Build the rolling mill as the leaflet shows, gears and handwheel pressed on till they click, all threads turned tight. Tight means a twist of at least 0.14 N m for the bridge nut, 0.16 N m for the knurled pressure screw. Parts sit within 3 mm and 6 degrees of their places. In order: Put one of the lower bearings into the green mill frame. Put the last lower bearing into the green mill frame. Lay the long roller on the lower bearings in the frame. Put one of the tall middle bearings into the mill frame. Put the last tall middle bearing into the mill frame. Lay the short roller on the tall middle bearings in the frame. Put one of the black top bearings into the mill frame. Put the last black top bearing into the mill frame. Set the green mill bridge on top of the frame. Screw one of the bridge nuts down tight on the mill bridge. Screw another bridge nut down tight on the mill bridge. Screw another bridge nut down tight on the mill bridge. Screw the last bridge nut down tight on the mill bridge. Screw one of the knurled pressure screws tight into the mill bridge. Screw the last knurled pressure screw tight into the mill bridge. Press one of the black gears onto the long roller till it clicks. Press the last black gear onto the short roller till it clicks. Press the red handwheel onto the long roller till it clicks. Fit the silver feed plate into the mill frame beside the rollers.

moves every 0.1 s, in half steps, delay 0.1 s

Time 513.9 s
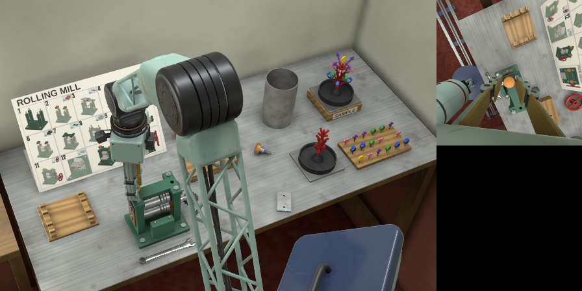C548 R460856533500600500498500600042e502693454

R500500500500422500500
R500500500500422500500
R500500500500422500500
R500500500501420502500
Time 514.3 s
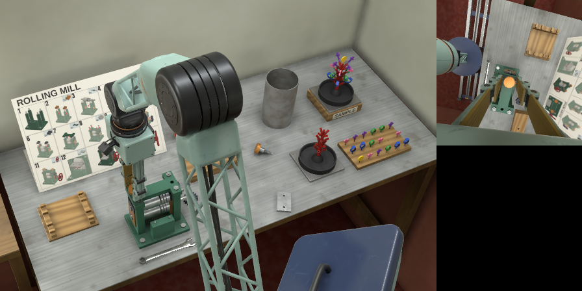C548 R460856532500600500442500582042e501693454

R500500500501422502500
R500498500500422500500
R500500500500422500500
R500500500500420500500
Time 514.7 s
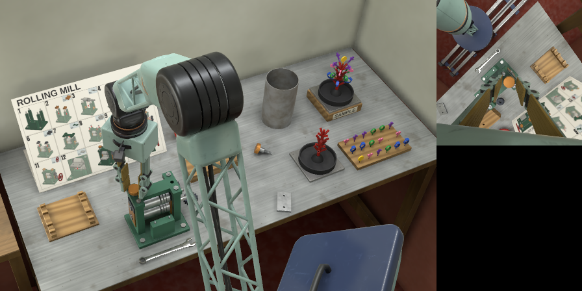C548 R459856533500600500406500534042e502693454

R500500500500422500500
R500500500500422500500
R502500499500446500500
R500500500500478500500
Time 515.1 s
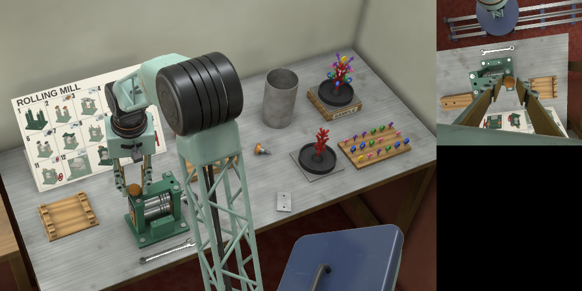C548 R460856532500600500403500477042e502693454

hold
R500500500500500500482
hold
hold
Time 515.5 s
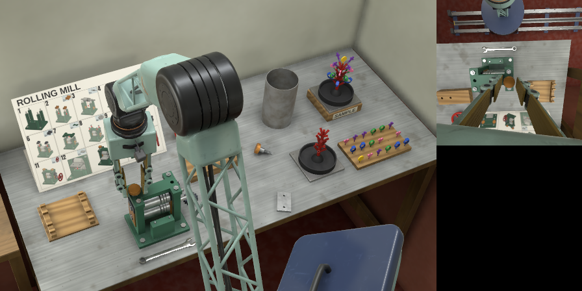C548 R460856532500600500404500472041e502693454

hold
hold
hold
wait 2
R500500500500534500500
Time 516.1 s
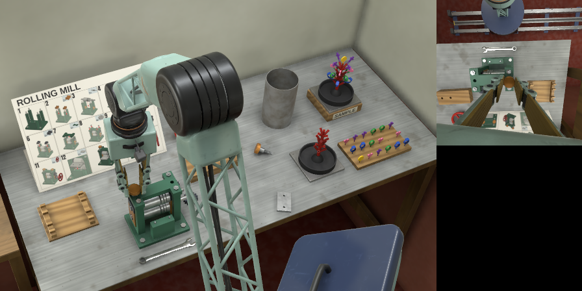C548 R460856532500600500404500472032e502693454

R500500500500568500500
R500500500500580500500
R500500500500578500500
R500500500500578500500
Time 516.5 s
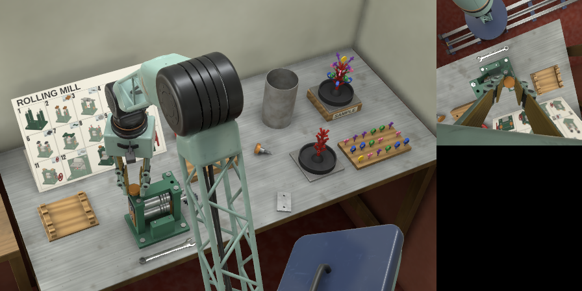C548 R460856532500600500401500513032e502693454

R500500500500578500500
R500500500500578500500
R501500502500578500500
R501500502500580500500
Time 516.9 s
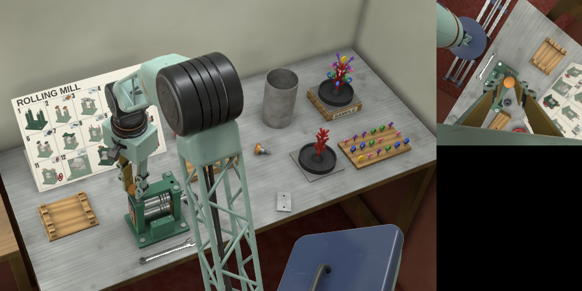C548 R460856532500600500425500566032e502693454

R500500500500580500500
R500500500500578500500
R500500500500578500500
R501500502500578500500
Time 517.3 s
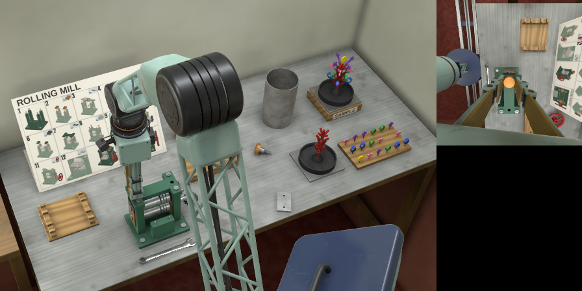C548 R459856532500600500476500597032e502693454

R501500502500578500500
R500500500500580500500
R500500500500580500500
R500500500498578501500
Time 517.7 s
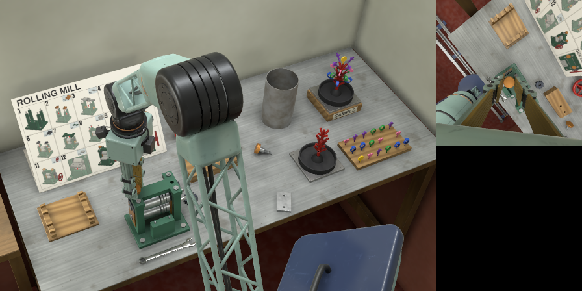C548 R459856533500600500536500593032e502693454

R500498500498578501500
R500498500500580500500
R500498500500578500500
R500498500498578501500
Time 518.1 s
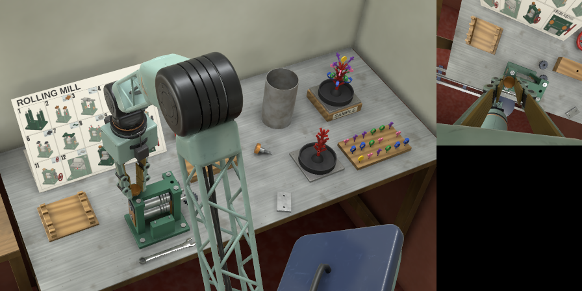C548 R459856533500600500583500556032e501693454

R500498500500578500500
R500498500500578500500
R500498500501578502500
R500498500500578500500
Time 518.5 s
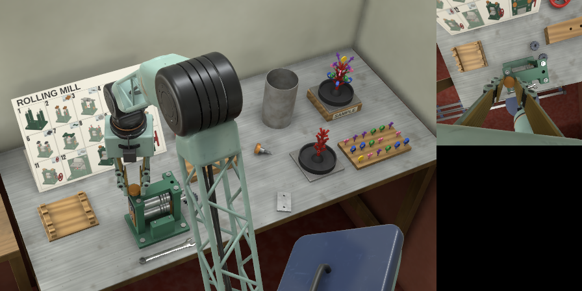C548 R460856533500600500600500500032e501693454

R500498500498578501500
R500498500500580503500
R500498500501580502500
R500498500502578499500
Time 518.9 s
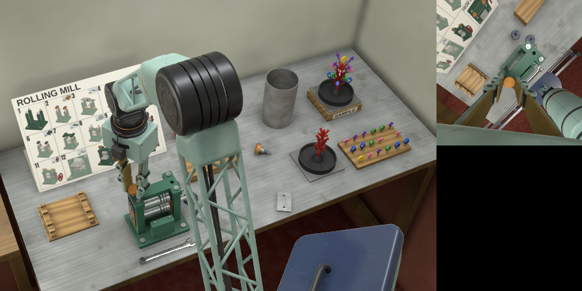C548 R460856533500600499582500443032e502693454

R500498500500578500500
R500498500501578502500
R500498500501578502500
R500498500500578500500
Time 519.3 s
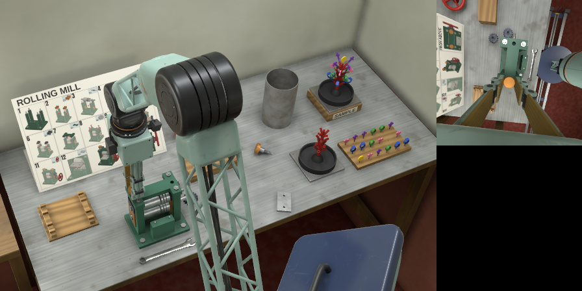C548 R460856533500600500535500406032e501693454

R500498500501580502500
R500498500501580502500
R500498500500580500500
R500496500500582500500
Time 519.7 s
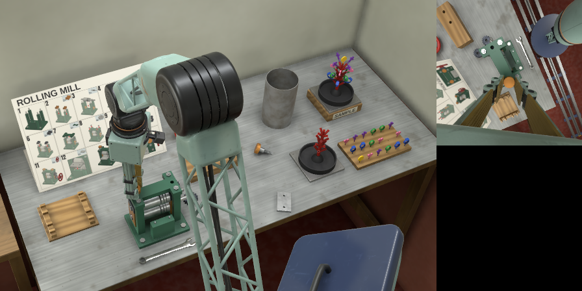C548 R460856532499600500478500403033e502693454

R498496501500574500500
R500496500500544500500
hold
hold
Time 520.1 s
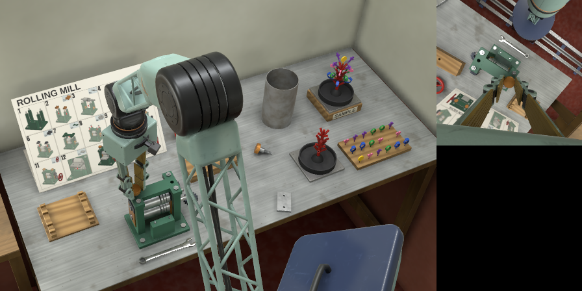C548 R460856532500600500436500423032e502693454

hold
hold
R500496500500504500490
R500492500
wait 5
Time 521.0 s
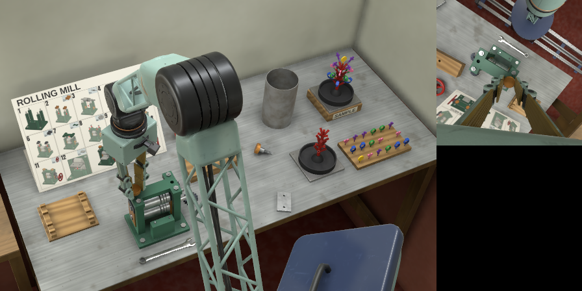C548 R460856533500600500435500424032e501693454

hold
R500492500500504500512
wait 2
R502496499500502500500
R501494502
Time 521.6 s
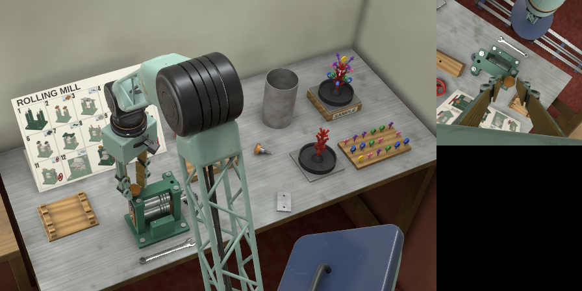C548 R460855532500600500434500425044e502693454

R504470502
R512452511499498498506
R532458529498494497500
R555480550495490496500
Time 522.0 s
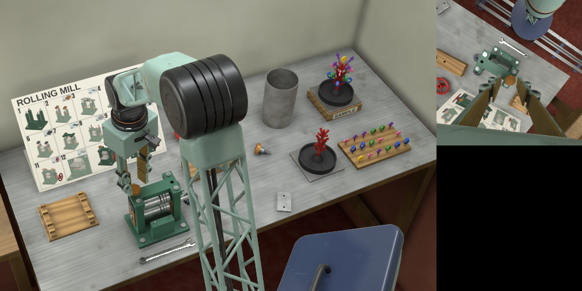C548 R461849533500600500435500424050e504692451

R574498568493486493500
R586512577493486490500
R588522580495484489500
R590526579496484488500
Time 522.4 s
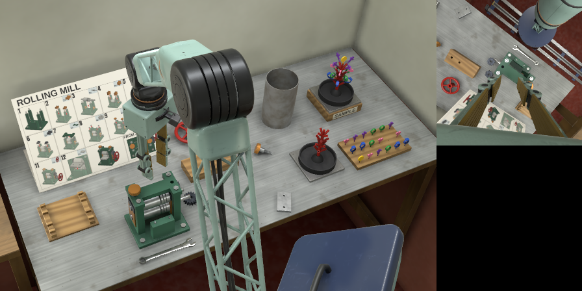C548 R475847547504600496442499419050e507695460

R587530578499484488500
R586536577499484488500
R586540574499484488500
R585544575498484487500
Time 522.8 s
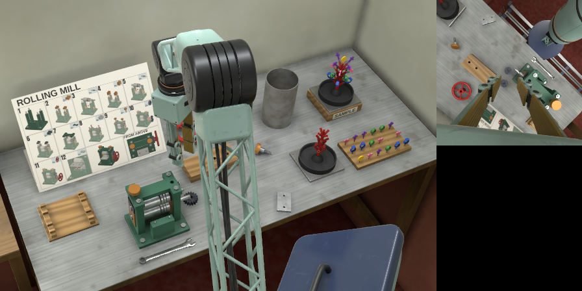C548 R495853563510599492452498412050e511701476

R585544575498484487500
R583546576501484487500
R585548575501484487500
R583546573501484487500
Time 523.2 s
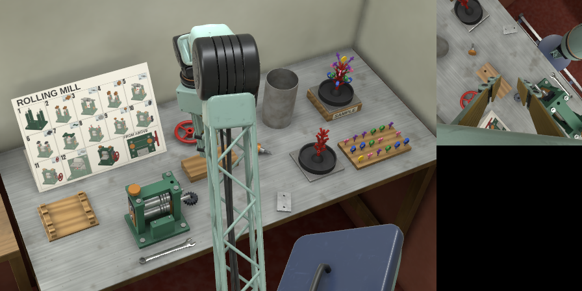C548 R513862579517598490462498407050e515711492

R583546576501484487500
R583546573504484488500
R585546575504484488500
R582548572502484489500
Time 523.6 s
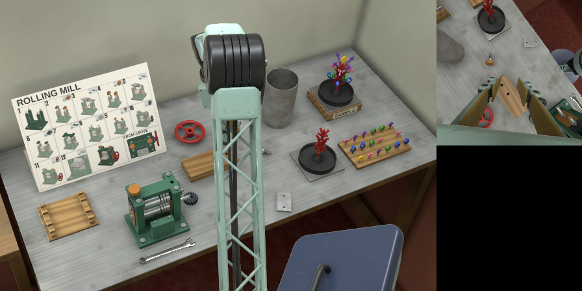C548 R531871595525596491473498404050e520722507

R572552564502486489500
R557552550503488490500
R531546530504492492500
R514536512
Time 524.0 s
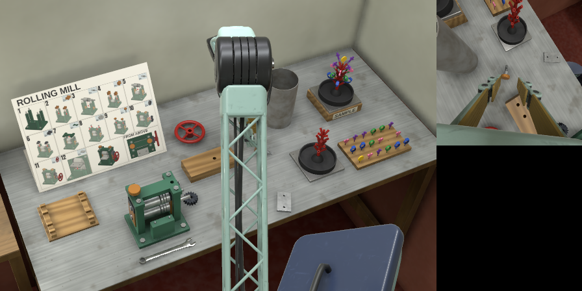C548 R546882609531595492482498402050e525733519

R502518503
R500506500
hold
hold
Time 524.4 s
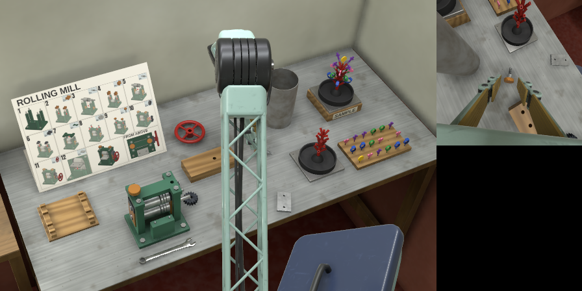C548 R548886610533594494483499401050e525735521

R500502500
hold
R500504500
R500506500
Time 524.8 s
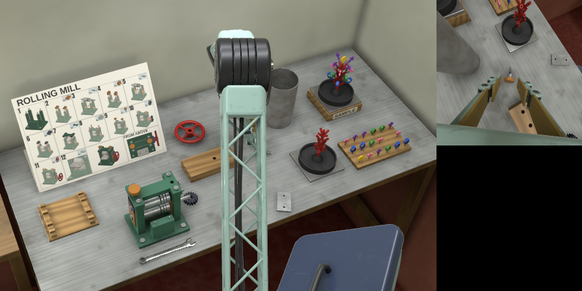C548 R548886610533594494484500401050e525735521

hold
hold
hold
R504522499
R508542497
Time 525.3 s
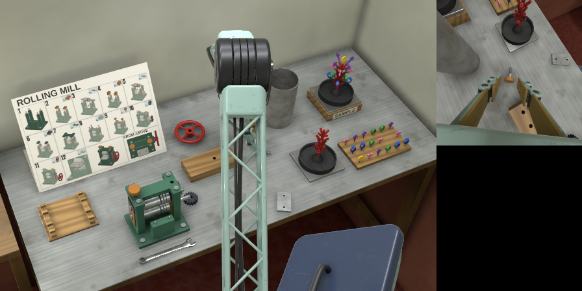C548 R548887611533594494484500401050e524736522

R509548499
R507534500
R503518500
R500506500
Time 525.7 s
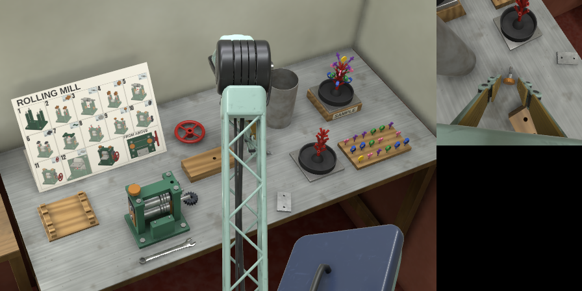C548 R550896610533594494483500401050e525740525

hold
R500500500500500500460
R500500500500502500460
R500500500500500500460
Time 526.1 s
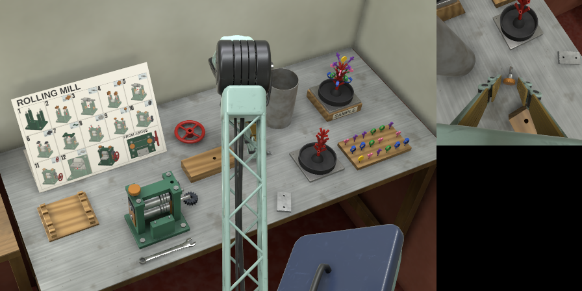C548 R550897610533594494483500401050e525740525

R500500500500500500460
R500500500500500500464
hold
hold
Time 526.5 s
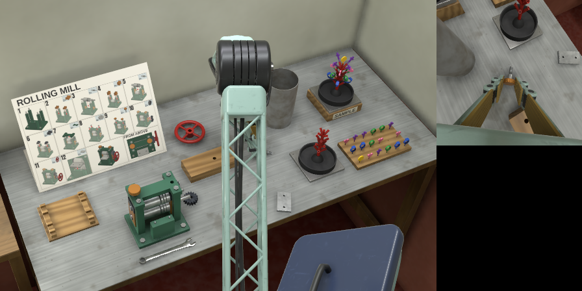C548 R550897610533594494483500401032e525740525

hold
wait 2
R498470497501498502500
R491440491501496504500
R472426471502486516500
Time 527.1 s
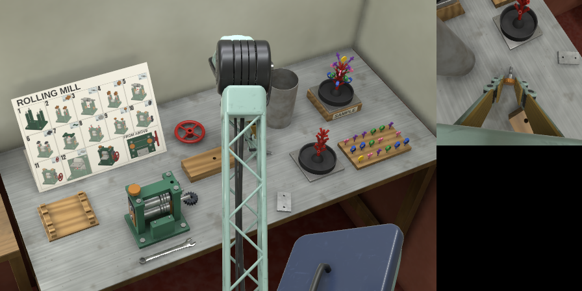C548 R550895610533594495484500401032e525739524

R453436455502476528500
R441440441501470536500
R435448436497468541500
R437454434492466545500
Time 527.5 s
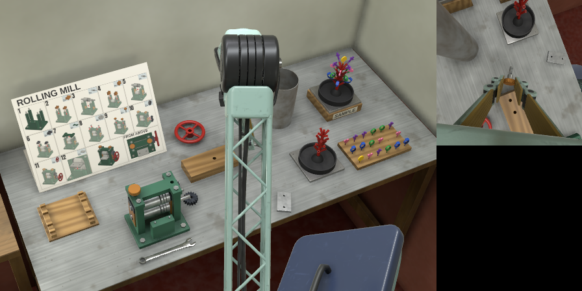C548 R540880601518598502500502400032e528722508

R434452434489466544500
R434452434487466544500
R432450431482464544500
R430448432479464544500
